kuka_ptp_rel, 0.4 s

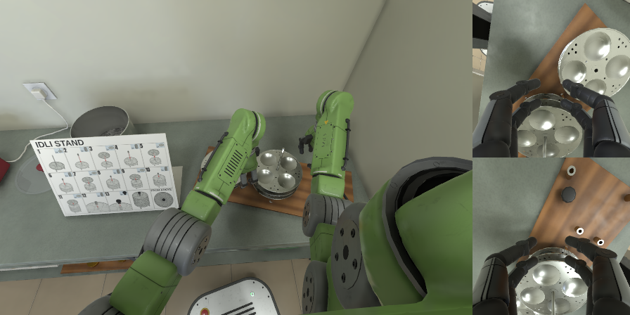R joints 32 -9 65 52 129 136 -81, 456 -435 133, 1 -2 -100, -100 4 -1, 44, tips 18 -30 147, 18 30 146, -18 30 147, -18 -31 146. L joints -45 18 54 28 135 125 6, 459 -170 136, 0 3 -100, 100 9 0, 33, tips 18 25 146, 18 -25 146, -18 -24 146, -18 24 146. Torso joints 768. Base. Camera 102 -26 804, 54 -18 -82, -32 -95 0

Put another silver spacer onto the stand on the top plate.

R: PTP_REL {A1 5.76, A2 -3.67, A3 -1.74, A4 5.97, A5 4.54, A6 1.56, A7 9.87}
R: GRIP(43.7)
L: PTP_REL {A1 4.70, A2 -7.42, A3 3.58, A4 5.46, A5 -2.01, A6 3.56, A7 9.45}
